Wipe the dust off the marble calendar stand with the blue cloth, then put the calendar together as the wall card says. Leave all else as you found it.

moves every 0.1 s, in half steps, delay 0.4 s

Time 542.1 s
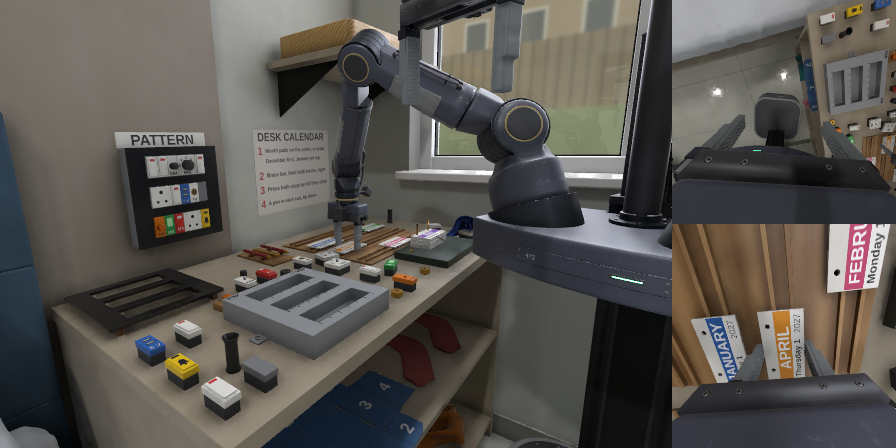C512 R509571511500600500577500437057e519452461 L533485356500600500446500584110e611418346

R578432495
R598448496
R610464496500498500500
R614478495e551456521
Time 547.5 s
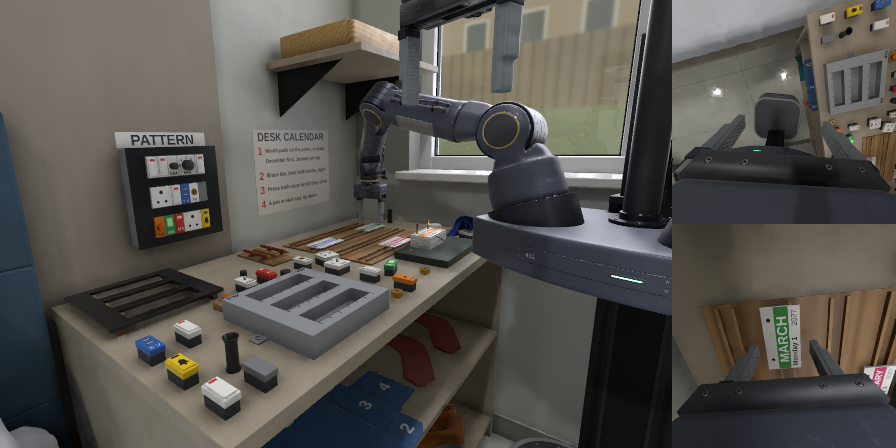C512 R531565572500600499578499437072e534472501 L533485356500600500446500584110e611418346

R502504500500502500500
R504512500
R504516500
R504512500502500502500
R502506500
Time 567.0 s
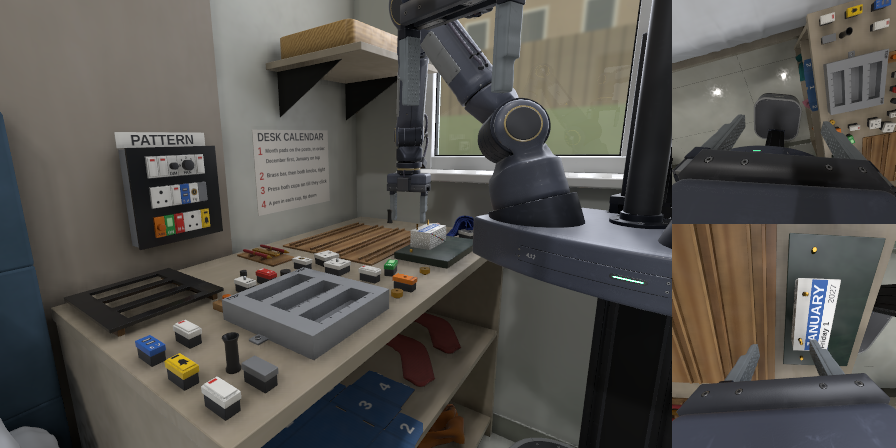C512 R549551508500600500587500451071e547425468 L533485356500600500446500584110e611418346

R412498495500460500500
R416500495500460502500e467524484
R414498495500458502500e467526486
R416498497500460500500
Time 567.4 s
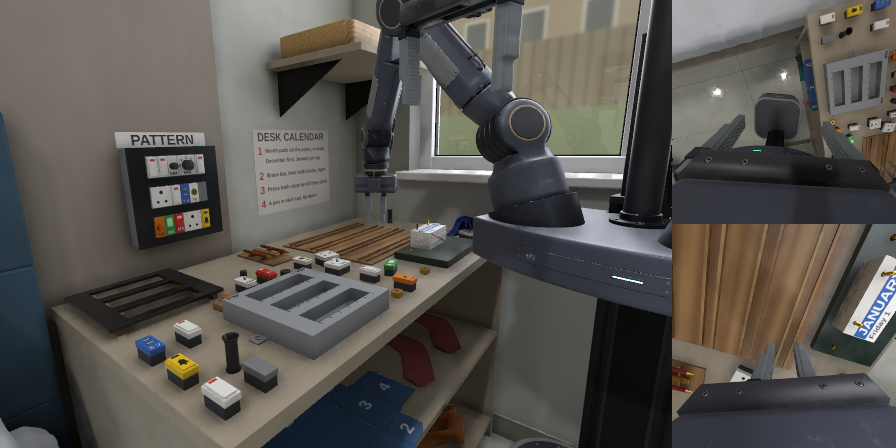C512 R527551506500600500598500478025e540429462 L533485356500600500446500584110e611418346

R416498497500460500500
R418498497500460502500
R414498495500460502500
R412498495500460502500
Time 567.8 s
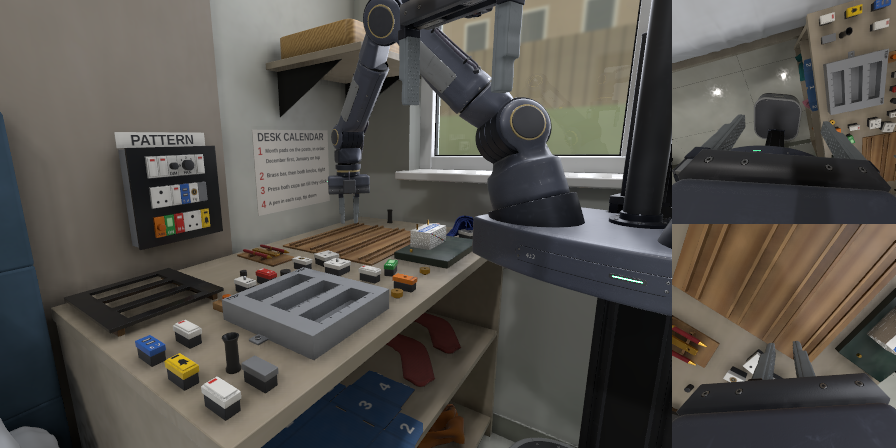C512 R508551506500600500600500508025e533434458 L533485356500600500446500584110e611418346

R410500495500462500500
R404502496500460500500
R399510494500460502500
R396518496500462502500
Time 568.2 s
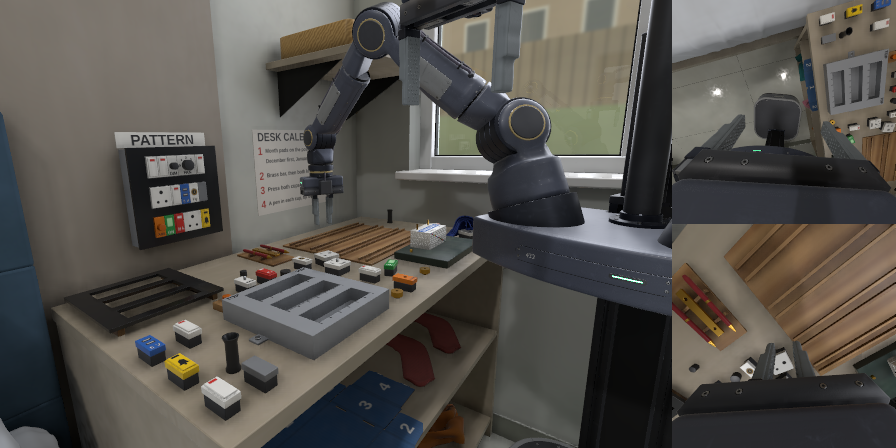C512 R490551505500600500593500535025e527440458 L533485356500600500446500584110e611418346

R398532496500464502500
R408548495500470502500
R436552496500478502500
R466548498500486502500
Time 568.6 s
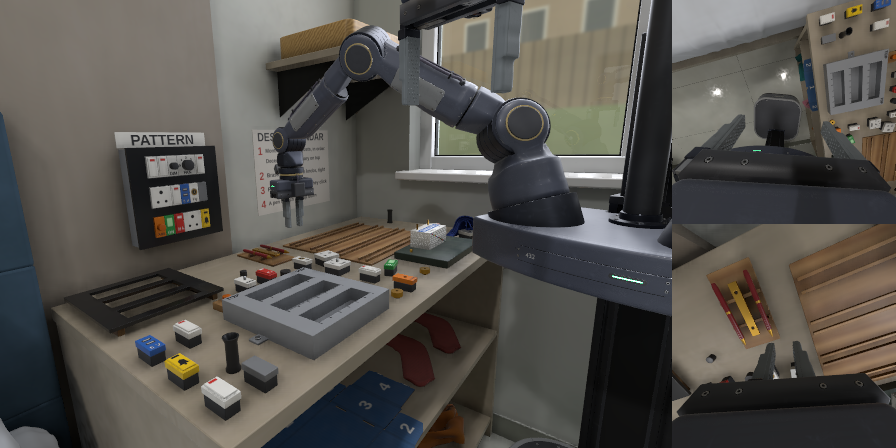C512 R469552504500600500580500561025e520450459 L533485356500600500446500584110e611418346

R488530501500494502500
R498512500500498502500
hold
R502498500
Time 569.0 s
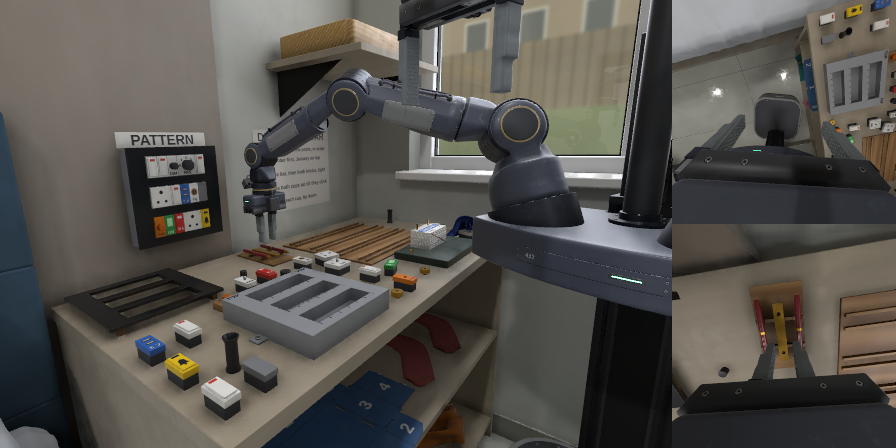C512 R452562503501600500566500575025e513470463 L533485356500600500446500584110e611417346

hold
R502504500
R500512502
R500520502
R502522502
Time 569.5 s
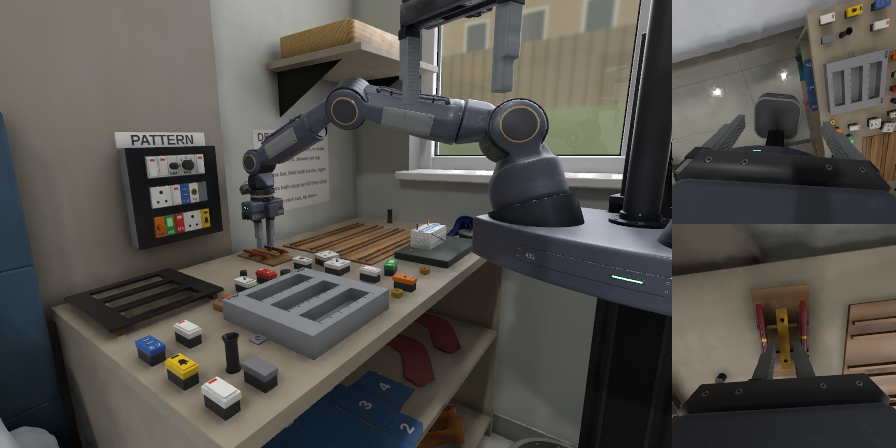C512 R451565503500600500565500576025e512475465 L533485356500600500446500584110e611417346

R502514500
R502504500
hold
R504498500500500500487
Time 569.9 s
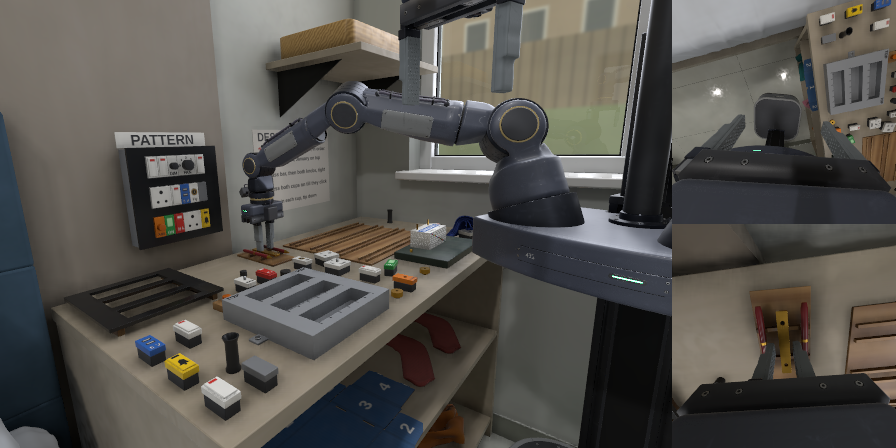C512 R451568503500600500565500576025e511477465 L533485356500600500446500584110e611417346

hold
hold
hold
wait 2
R502494500
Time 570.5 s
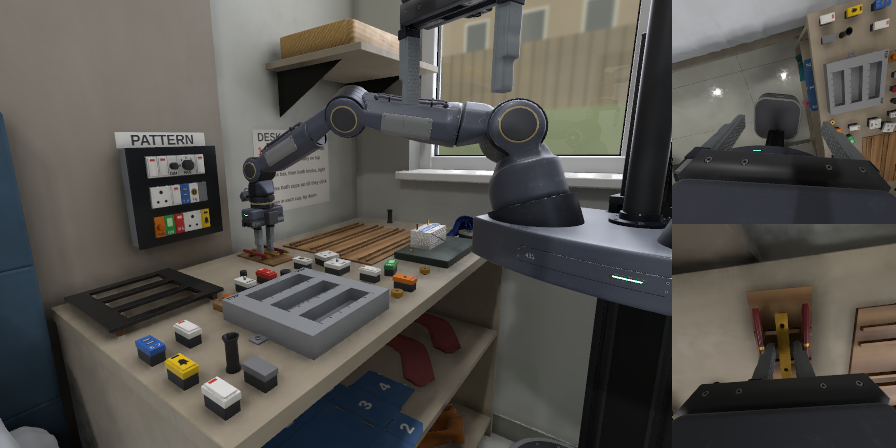C512 R451571504500600500565500576025e511479466 L533485356500600500446500584110e611417346

R504472500500504500495
R510446499500506500500
R536426502502514500500e513428475
R566422502500524500500
R592434505500532500500
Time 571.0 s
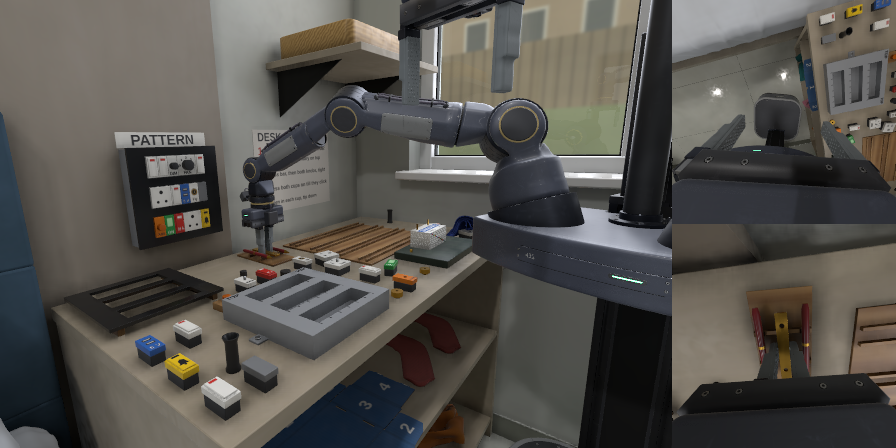C512 R451570503500600500565500576015e511479466 L533485356500600500446500584110e611417346

R605454506500536500500
R609474506500540500500
R603484506500540500500
R597490506500540498500
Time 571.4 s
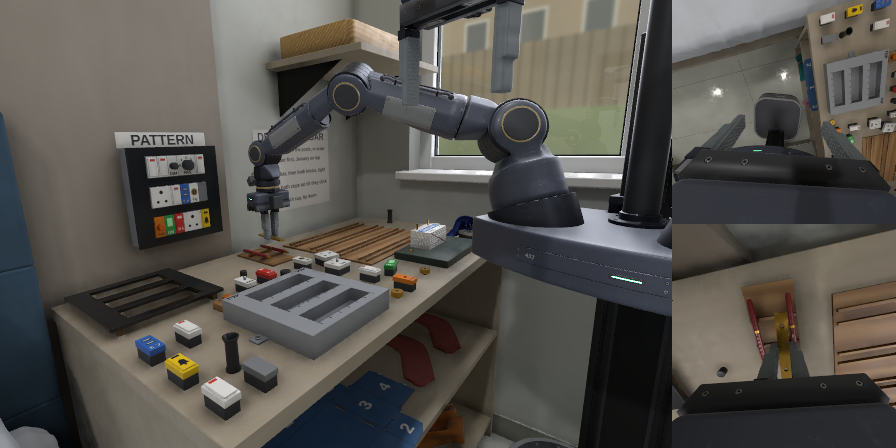C512 R457558504500600500572500569015e514464462 L533485356500600500446500584110e611418346

R592492505500540498500
R590496505500540500500
R586498505500538500500
R586498505500540500500
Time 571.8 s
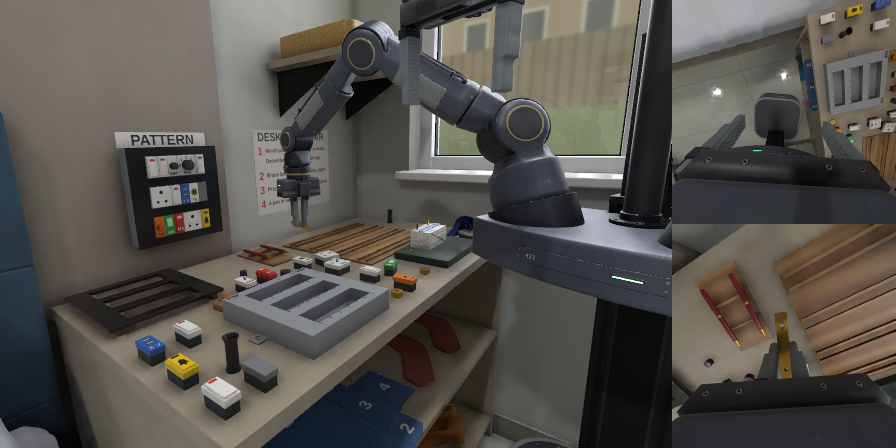C512 R478551505499600501588500547015e523447459 L533485356500600500446500584110e611418346

R584496505500540500500
R586496505500540500500
R586498505500538500500
R586498505500538500500e518484505
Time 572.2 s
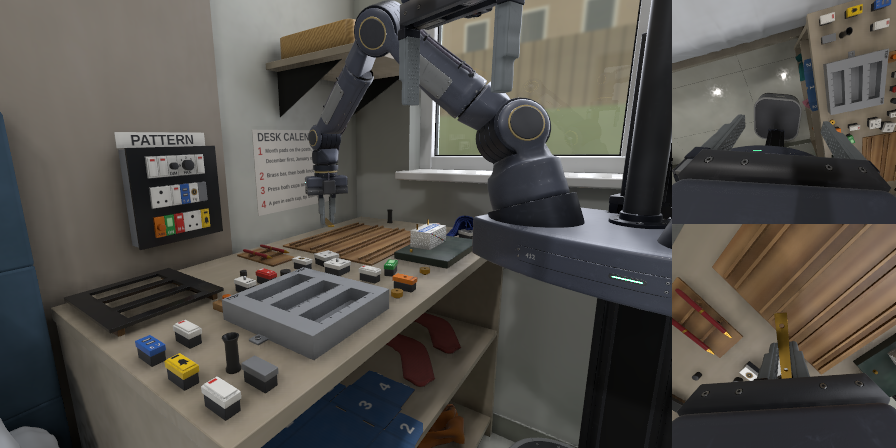C512 R497551507499600500598500520015e529438459 L533485356500600500446500584110e611418346

R588498505500540500500e521484509
R592498505500540500500e525484515
R601498506500540500500
R609498508500538498500
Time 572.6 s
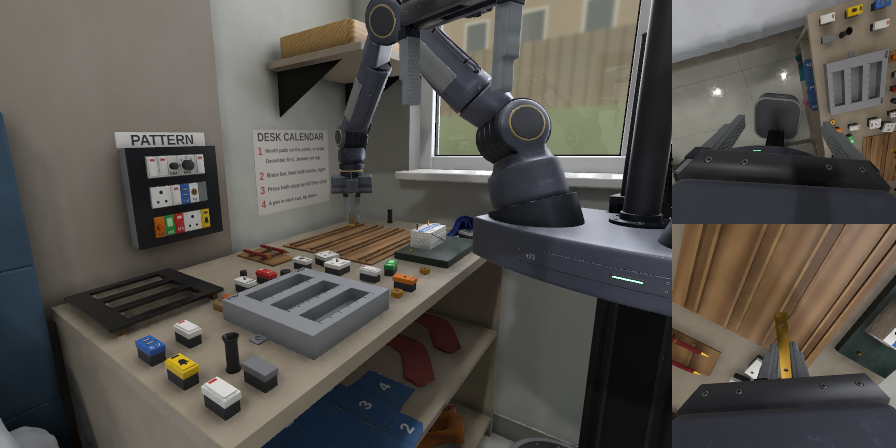C512 R515551508499600501600501491015e535433460 L533485356500600500446500584110e611418346

R613498507500536500500
R613498507500534500500
R603498506500528500500
R578498503500518498500
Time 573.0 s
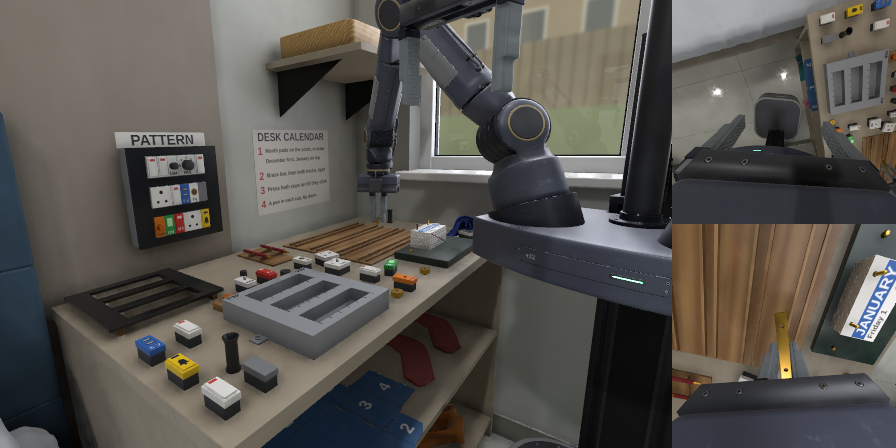C512 R534551509499600501593501462015e541429463 L533485356500600500446500584110e611418346

R556498503500510498500
R526498500
R512500499
hold
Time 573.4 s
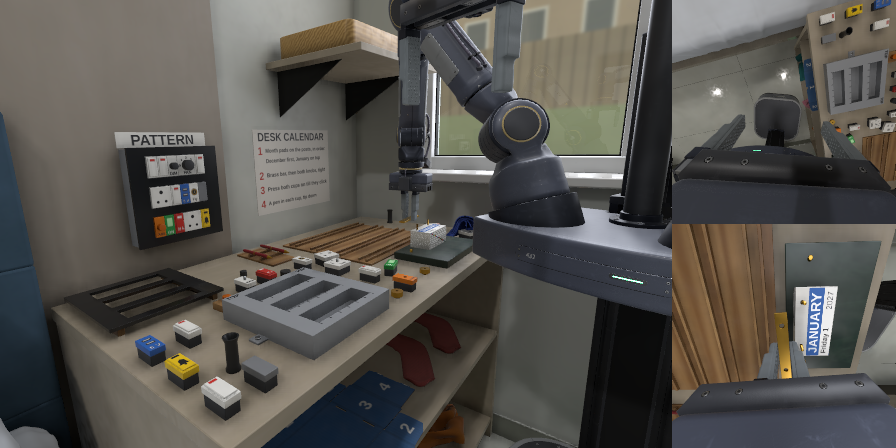C512 R556551511499600501581501441015e548426470 L533485356500600500446500584110e611418346

hold
R500504502
R500512502
R502516502
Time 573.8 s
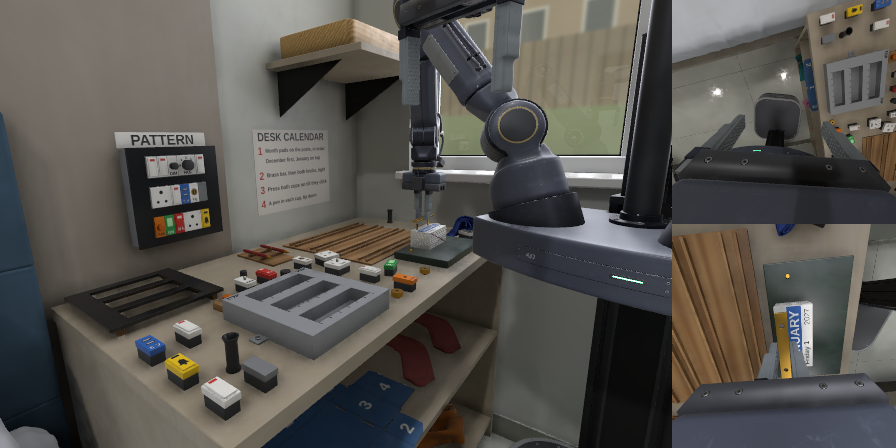C512 R563551511500600501578500438015e550425472 L533485356500600500446500584110e611418346

R502516500
R502514500
R502514498
R502510500
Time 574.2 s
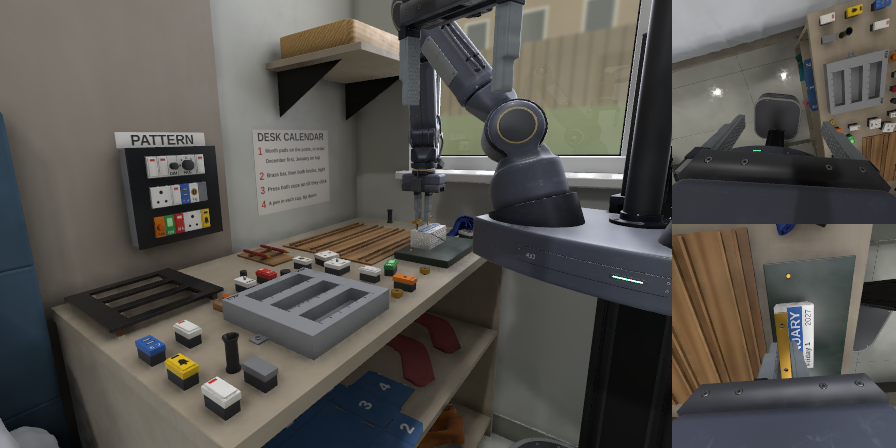C512 R563552511500600501578500438015e549427473 L533485356500600500446500584110e611418346

hold
hold
hold
R502498500500500502515
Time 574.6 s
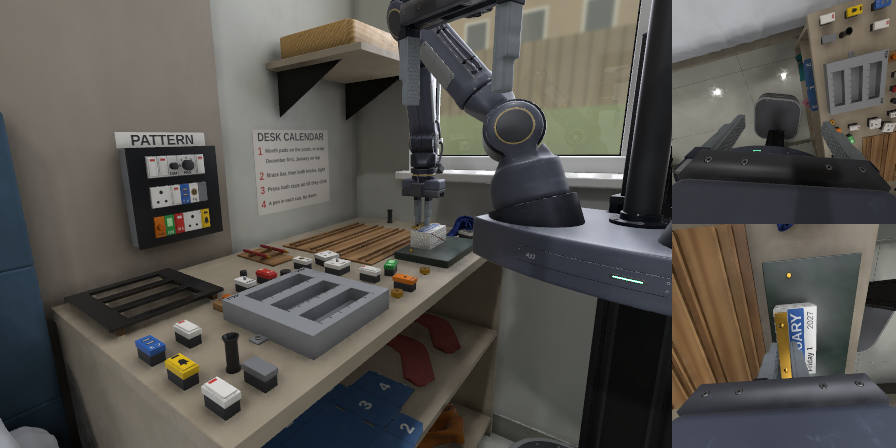C512 R563556511500600501578500438015e547429476 L533485356500600500446500584110e611418346

hold
hold
hold
hold
hold
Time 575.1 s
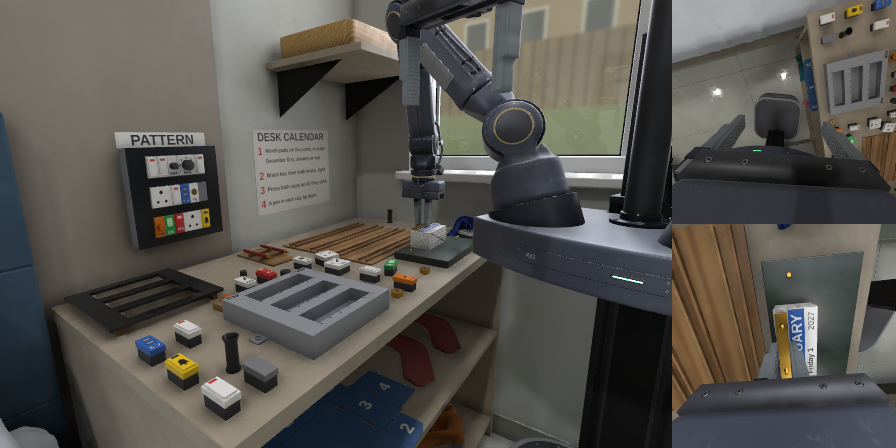C512 R563556511500600501578500438015e547430476 L533485356500600500446500584110e611418346

R500490492
R491474482
R476470461500500498500
R458480432
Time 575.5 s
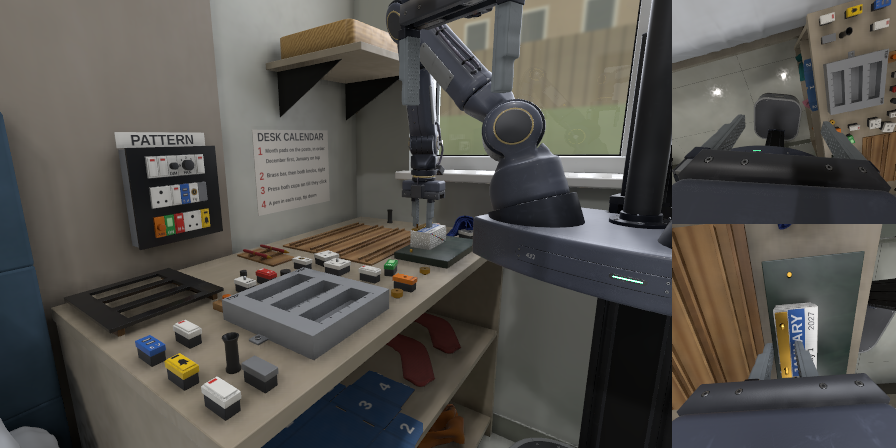C512 R563556511500600501578501438030e547429477 L533485356500600500446500584110e611418346

R445492411502500498505
R438496403504500498500e491482422
R438498405504500498500e481492413
R438498401504500498500e476500401
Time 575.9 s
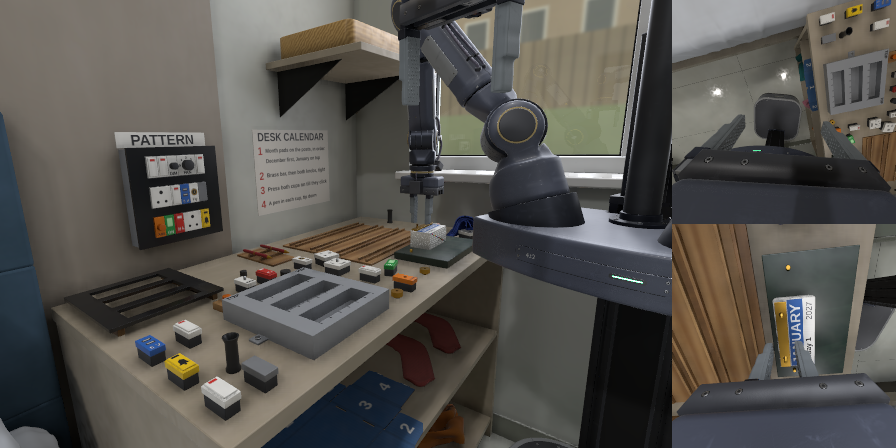C512 R560553508500600501578500438030e549425471 L533485356500600500446500584110e611418346

R442498401504500498500e480504391
R446498401504500498500e487510385
R448498397504500498500e497516374
R454498395502498498500e509520373
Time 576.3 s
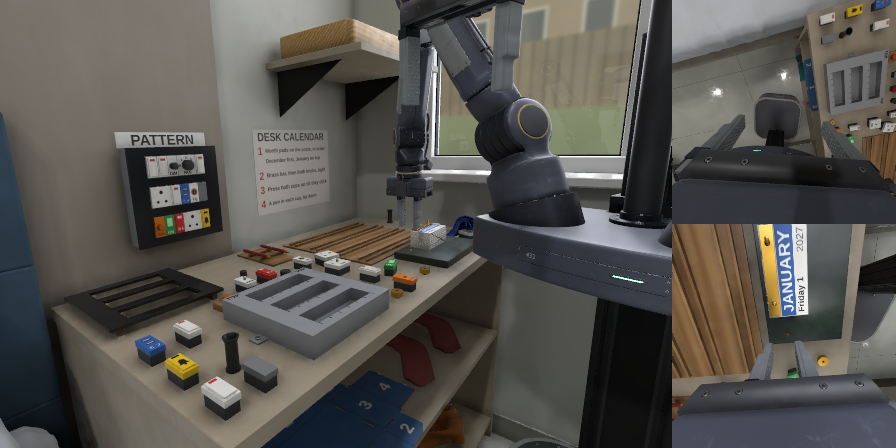C512 R548552489502600503578500438033e548421455 L533485356500600500446500584110e611418346

R464498392502498498500e525522376
R476498391502500498500e539522384
R487504389502500498500e546524393
R499514388502500498500e547528405
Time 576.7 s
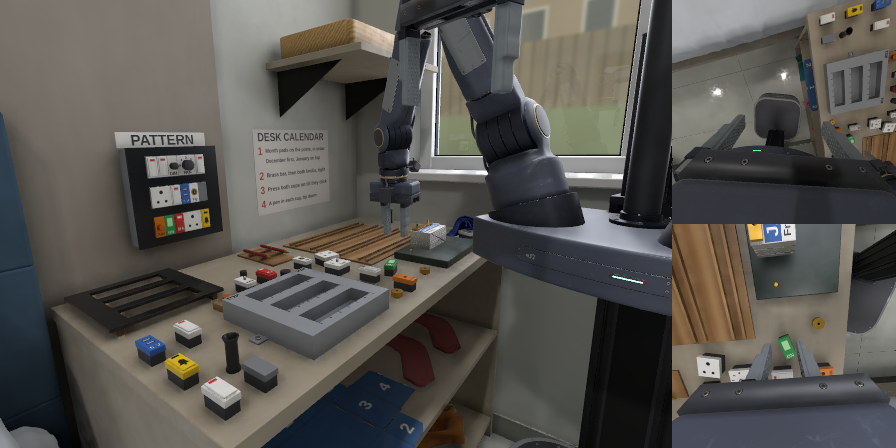C512 R536552468505600506578500437035e545423431 L533485356500600500446500584110e611418346

R506536401502500498500e526534424
R510560425502500498500e491544448
R509570455
R507560482
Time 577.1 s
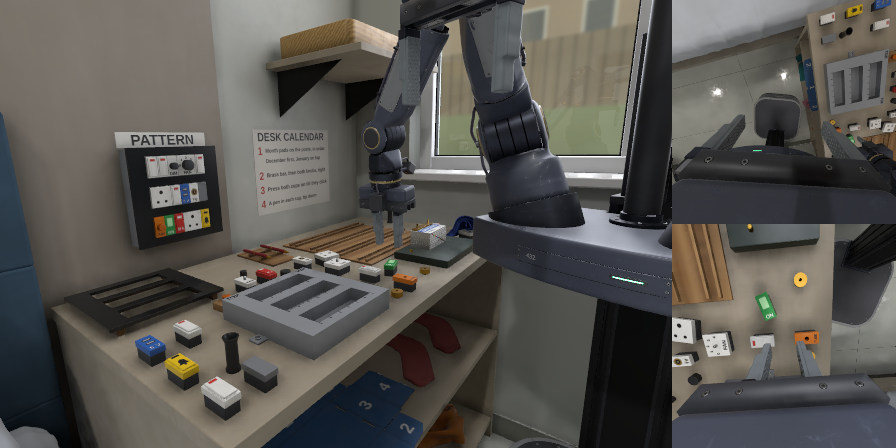C512 R530552446507599509578500438035e553428406 L533485356500600500446500584110e611418346

R504534498
R504514502500500500500
hold
hold
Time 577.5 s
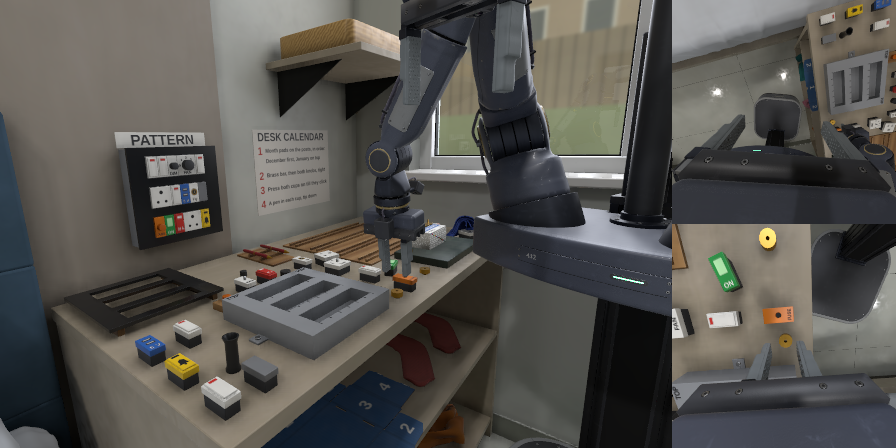C512 R531563429508599511578500438035e553437393 L534485356500600500446500584110e611418346

hold
hold
R502500502
R500500502
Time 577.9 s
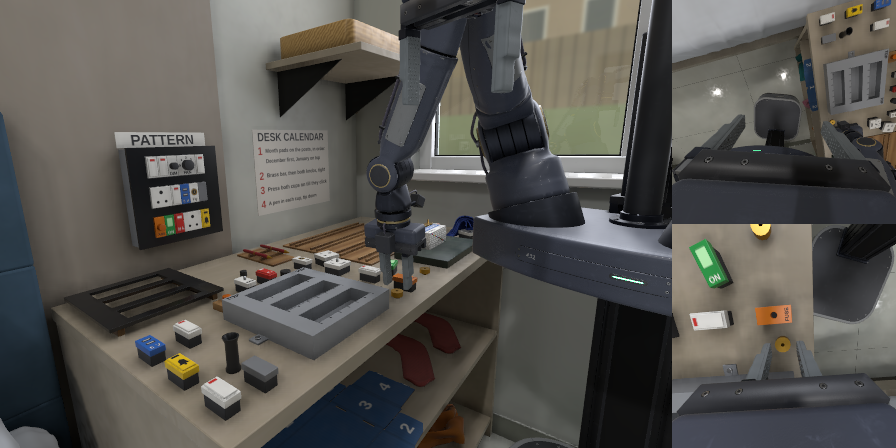C512 R532567429508599511578500438035e549440394 L534485356500600500446500584110e611418346

hold
hold
hold
R502510502
R500522502
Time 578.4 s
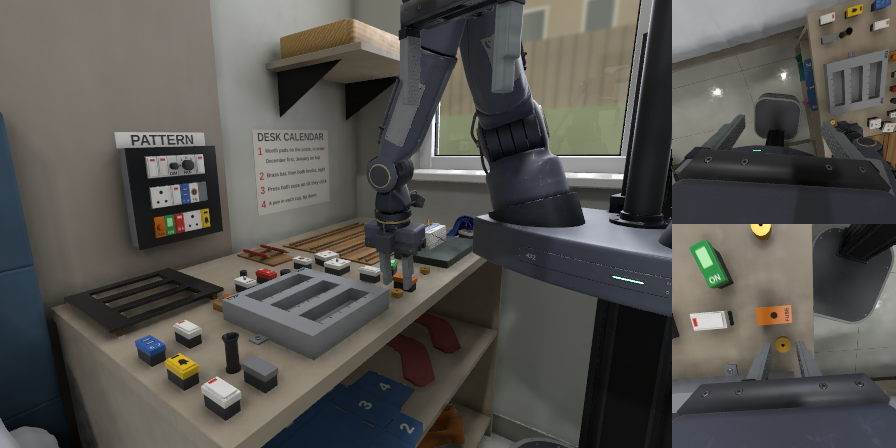C512 R532567429508599511578500438035e549440394 L533485356500600500446500584110e611418346

R500528504
R502524502
R504514502
hold
hold
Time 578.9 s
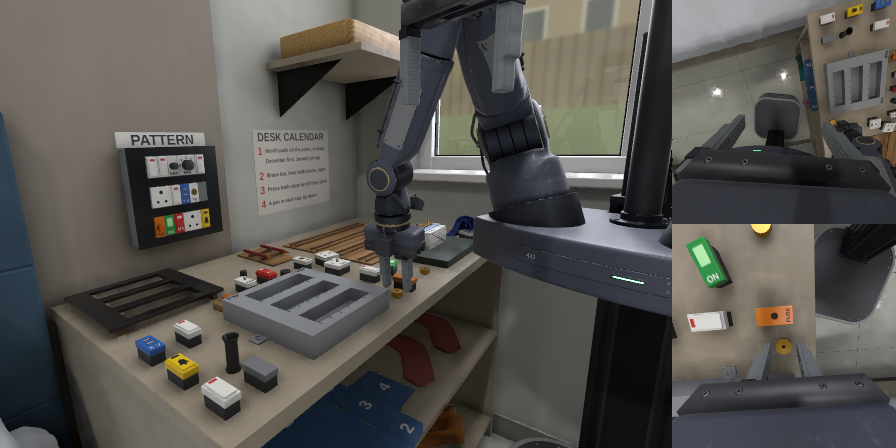C512 R532570429508599511578500438035e546441395 L534485356500600500446500584110e611418346

R502498500500502500485
hold
R502498500500500500500
hold
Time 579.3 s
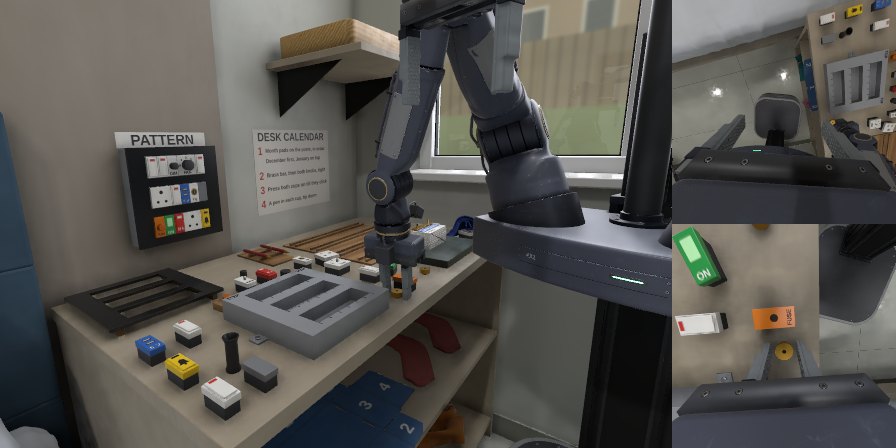C512 R532573430508599511578500438035e542443396 L533485356500600500446500584110e611418346

hold
hold
R500496500
R500476500500500500494
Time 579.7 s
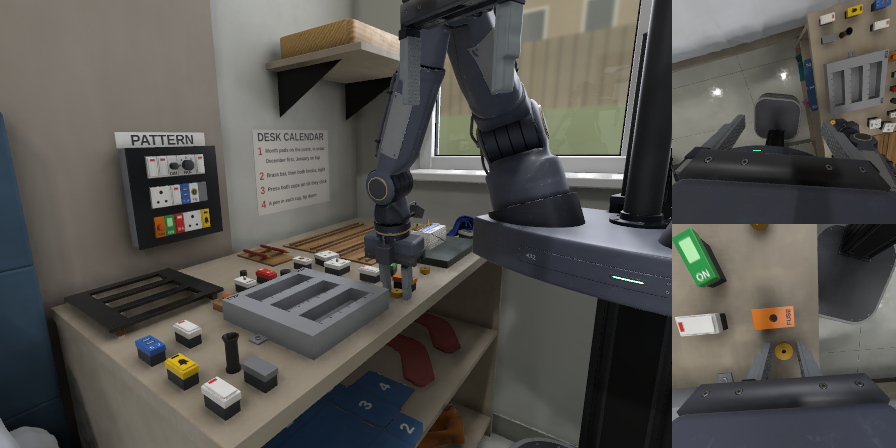C512 R532573430509599511578500437035e542443396 L533485356500600500446500584110e611418346

R498452500
R497426510
R495412524
R497416552
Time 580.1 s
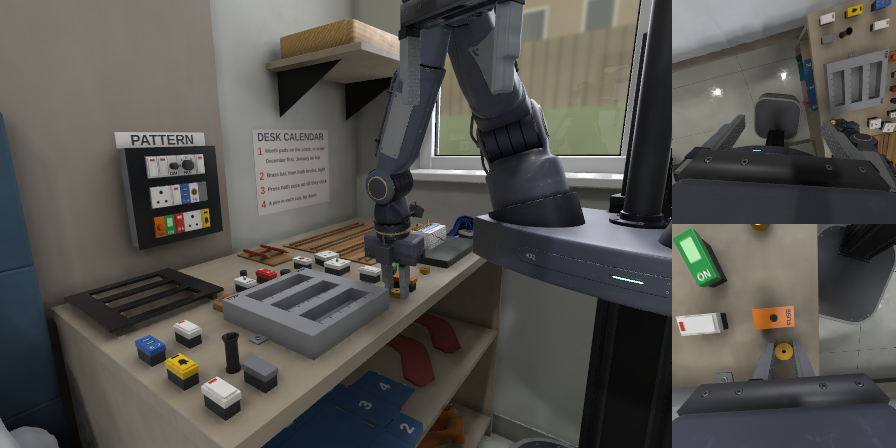C512 R532573430509599511578500437024e543443396 L533485356500600500446500584110e611418346

R499438578
R500464600
R506486606
R518496607
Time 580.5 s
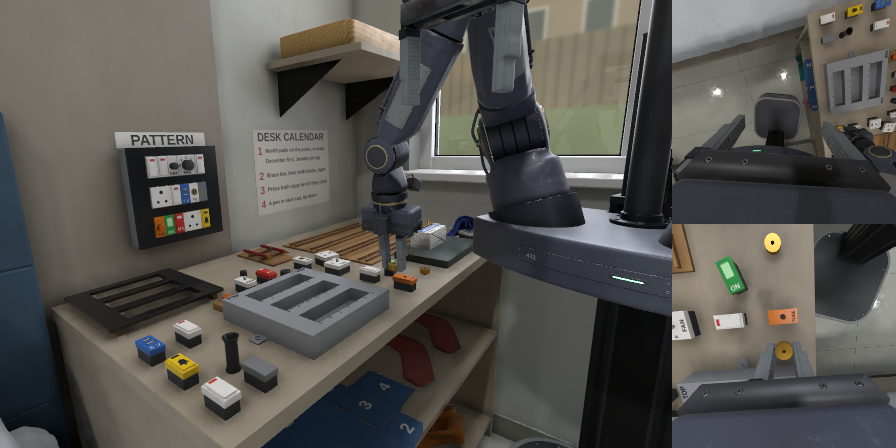C512 R530557433508599510578500438024e554435395 L534485356500600500446500584110e611418346

R532498606
R542498602
R548500595
R554500597
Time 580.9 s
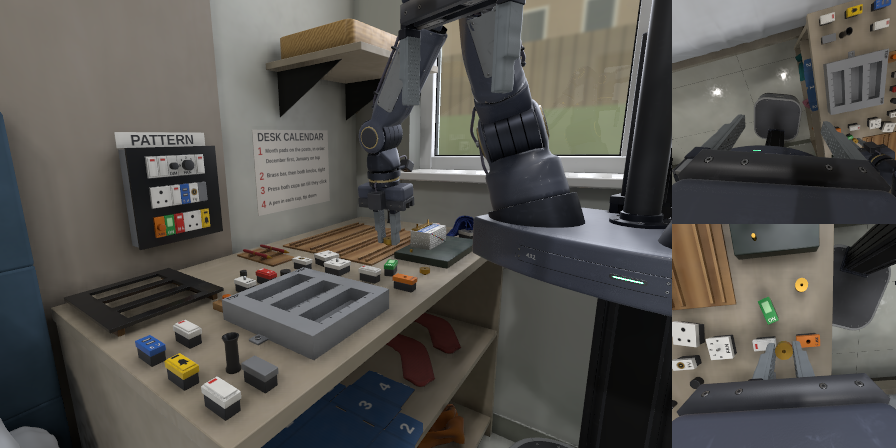C512 R531551453509599510578500438024e551428408 L533485356500600500446500584110e611418346

R558498595
R557498591
R559498591
R557500587
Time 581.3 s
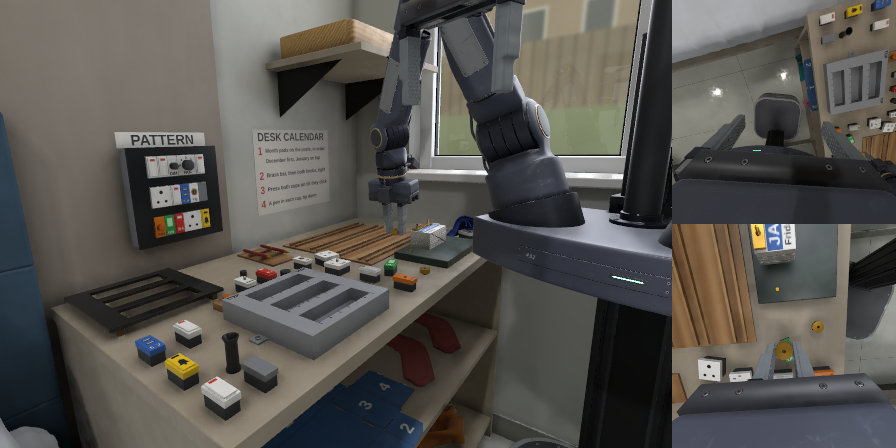C512 R539551474509599510578500438024e544425428 L533485356500600500446500584110e611418346

R553498577500500500500
R540498560
R528498540
R515498519
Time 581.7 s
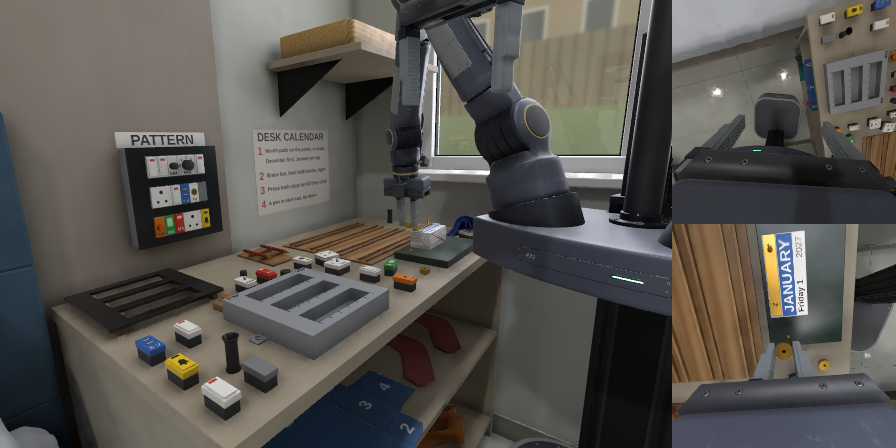C512 R551551493509599511578500438024e545423450 L533485356500600500446500584110e611418346

hold
hold
hold
hold
